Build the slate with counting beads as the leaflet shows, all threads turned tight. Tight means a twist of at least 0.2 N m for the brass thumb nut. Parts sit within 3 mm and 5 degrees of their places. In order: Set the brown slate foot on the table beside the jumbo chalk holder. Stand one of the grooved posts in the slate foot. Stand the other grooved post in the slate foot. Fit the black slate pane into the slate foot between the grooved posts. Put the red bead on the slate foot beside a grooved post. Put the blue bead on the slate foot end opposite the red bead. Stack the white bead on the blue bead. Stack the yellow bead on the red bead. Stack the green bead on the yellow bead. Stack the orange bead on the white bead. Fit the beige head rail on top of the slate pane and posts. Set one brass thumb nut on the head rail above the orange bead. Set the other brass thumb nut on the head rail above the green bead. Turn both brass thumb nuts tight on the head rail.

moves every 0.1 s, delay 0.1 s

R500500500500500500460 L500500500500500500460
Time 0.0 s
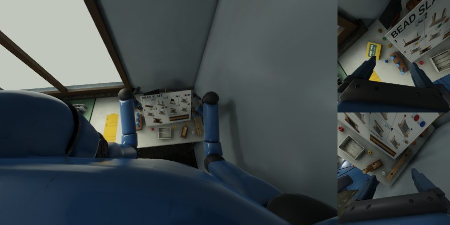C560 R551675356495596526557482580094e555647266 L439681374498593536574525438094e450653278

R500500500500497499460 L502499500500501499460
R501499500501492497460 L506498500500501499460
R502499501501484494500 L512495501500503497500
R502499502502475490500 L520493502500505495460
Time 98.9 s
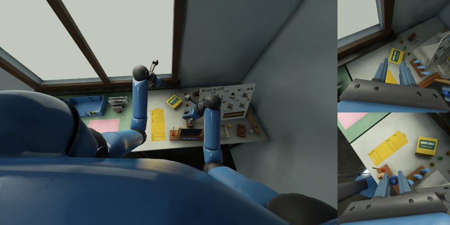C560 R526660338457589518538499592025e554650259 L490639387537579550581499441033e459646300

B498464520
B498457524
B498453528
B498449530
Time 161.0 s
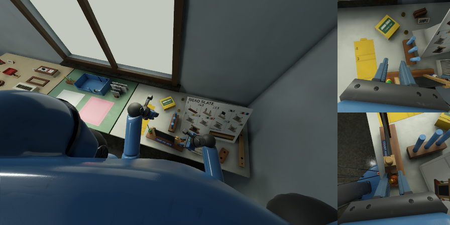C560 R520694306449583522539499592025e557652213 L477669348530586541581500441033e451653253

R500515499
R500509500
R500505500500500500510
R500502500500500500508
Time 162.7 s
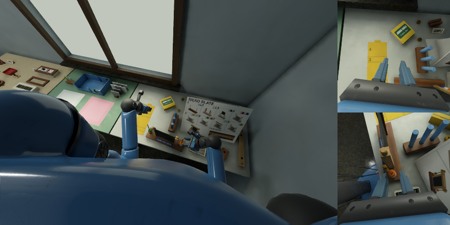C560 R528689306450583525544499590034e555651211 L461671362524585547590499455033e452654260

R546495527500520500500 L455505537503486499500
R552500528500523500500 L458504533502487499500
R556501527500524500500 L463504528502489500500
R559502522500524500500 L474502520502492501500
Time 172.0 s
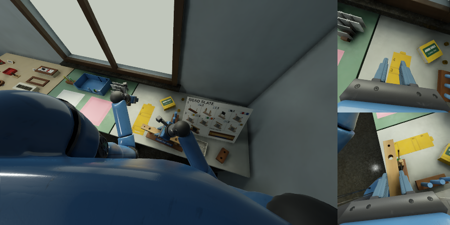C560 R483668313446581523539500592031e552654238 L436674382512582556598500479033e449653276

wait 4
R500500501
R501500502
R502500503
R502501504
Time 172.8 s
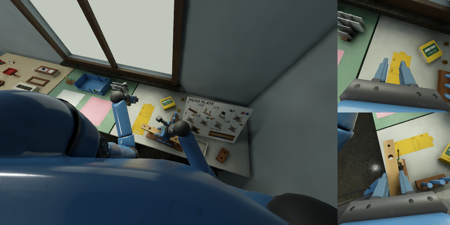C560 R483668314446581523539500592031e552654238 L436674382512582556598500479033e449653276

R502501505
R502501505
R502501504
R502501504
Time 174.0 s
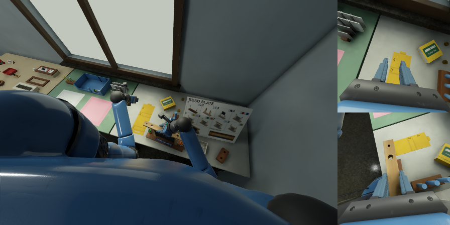C560 R485670320446581523539500592031e551653241 L436674382512582556598500479033e449653276

R500505500
R500505499
R500505499
R500505500
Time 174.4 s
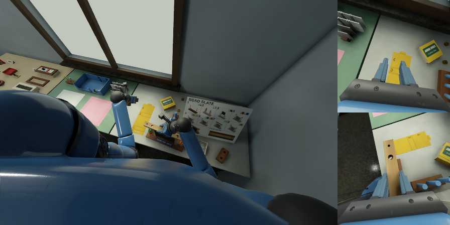C560 R485672320446581523539500592031e551653240 L436674382512582556598500479033e449653276

R500505500
R500505500
R500505500
R500505500
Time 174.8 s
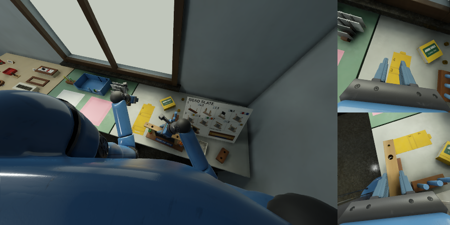C560 R485675320446581523539500592031e552654239 L436674382512582556598500479033e449653276

R500505500
R500505500
R500504499
R500503499
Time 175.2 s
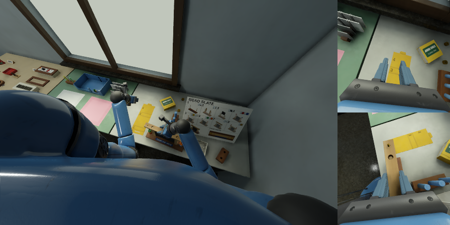C560 R485677320446581523539500592031e552654239 L436674382512582556598500479033e449653276

R500502500
hold
R500502500
hold
hold
R500500500
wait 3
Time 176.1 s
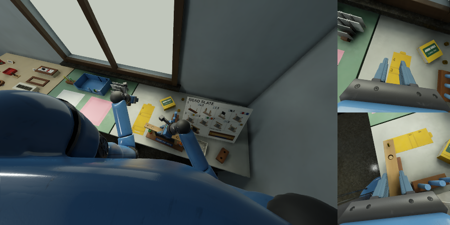C560 R486678320446581523539500592031e552654238 L436674382512582556598500479033e449653276

R500500500500500500513
hold
hold
hold
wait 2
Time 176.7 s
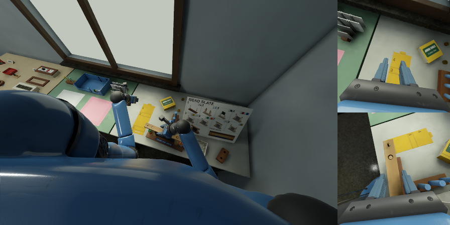C560 R486678320446581523539500592044e552654238 L436674382512582556598500479033e449653276

R501498499 L501501500500501500505
R503494498 L502502500499503501500
R509489497500501500500 L505505500497508503500
R517481496500502500500 L508510500495514506500
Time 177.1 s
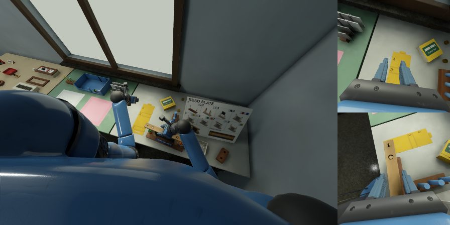C560 R487676320446581523539500592044e552654238 L437675382513583554597501476035e449653276

R527478497499506499500 L510514500493519508500
R540483499499512499500 L512515500491523509500
R552490501499517499500 L513516501491525510500
R561497502498521498500 L513517500491525510500
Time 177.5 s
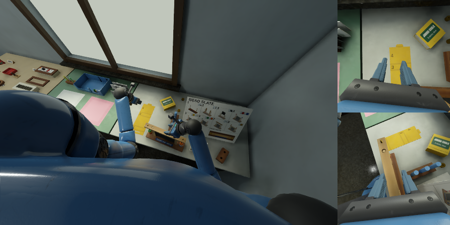C560 R501668318450582529551500586044e554654234 L442681382516590540584508447038e448652282

R565501502497524498500 L512517499490525510500
R566502502498525498500 L512516500490526510500
R566502503498525498500 L512516500491526510500
R567502503498525497500 L511516500491525510500
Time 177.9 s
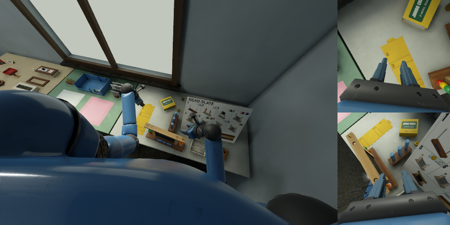C560 R529668319464584541578502563044e556654224 L447689382514597520556509418038e448649292

R566502502498524497500 L510516500491524510500
R561503501498523498500 L509514501492522509500
R552502500498520498500 L508511500493518507500
R537501500498514498500 L505506500495512505500
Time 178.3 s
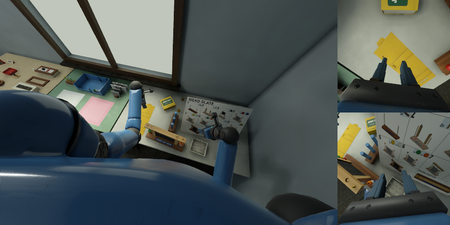C560 R556669320482586548595501533044e553653221 L451696382504600504523503403038e451647299

R522501500499508498500 L503503500497507503500
R509501500 L501501500499503501500
R502500500
hold
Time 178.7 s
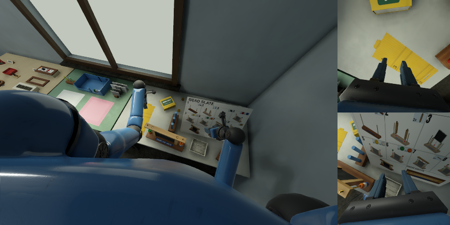C560 R565669320489587548597500523044e552653222 L453697382500600500513500401038e452645302

hold
B500500498
B502502489
B504506475
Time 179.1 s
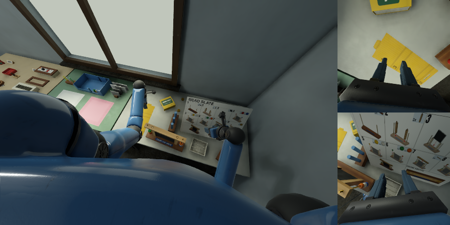C560 R565669320489587549597500523044e552653222 L453697382500600500514500401038e452645302

B507509461
B509511449
B510513439
B511515432
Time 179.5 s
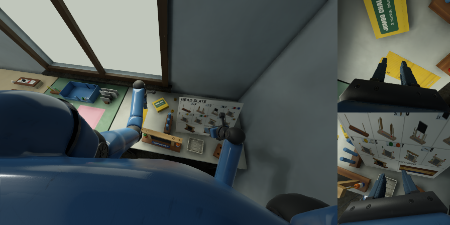C560 R565669320489587549597500523044e553653223 L453697382500600500514500401038e451645301

B512515429
B512515428
B512514431
B511514436
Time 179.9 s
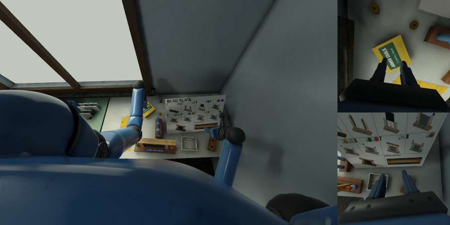C560 R565669320489587549597500523044e553653223 L453697382500600500514500401038e451645300

B509512445
B507509456
B505506469
B502504484
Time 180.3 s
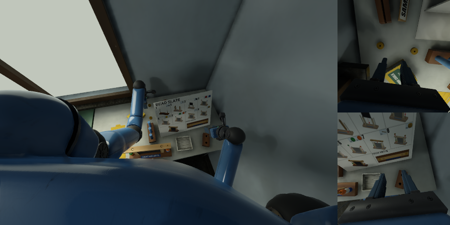C560 R565669320489587548597500523044e553653222 L453697382500600500514500401038e452645301

hold
hold
hold
hold
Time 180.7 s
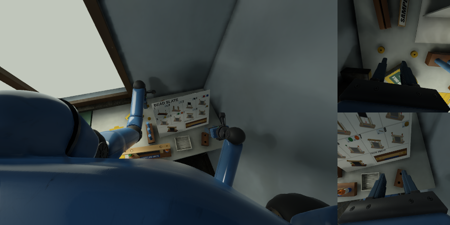C560 R565669320489587549597500523044e552653222 L453697382500600500514500401038e452645303

hold
L500504504
L500510509
L500519518
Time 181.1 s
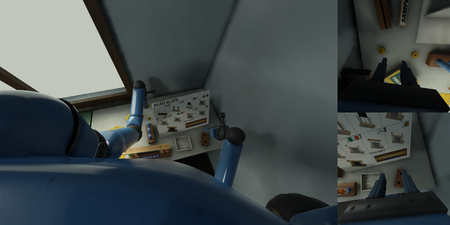C560 R565669320489587549597500523044e552653222 L452698383500600500514500401038e452645303

L500527524
L500527524
L500523519
L500514512
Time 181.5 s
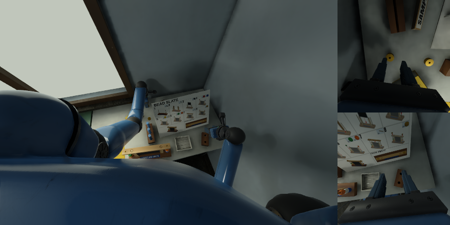C560 R565669320489587549597500523044e552653222 L453709393500600500514500401038e452640312

L500506505
hold
L499500501
L500500501500501500500
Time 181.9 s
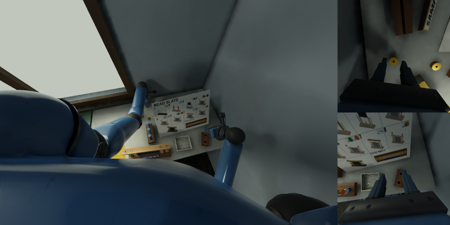C560 R565669320489587549597500523044e552653222 L453712395500600500514500401038e452637317

hold
hold
hold
hold
hold
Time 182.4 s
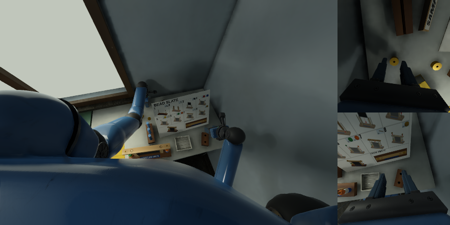C560 R565669320489587548597500523044e552653222 L453712395500600500513500401038e452636317

L499502499
L499505499
L500510499
L500512499500499501500
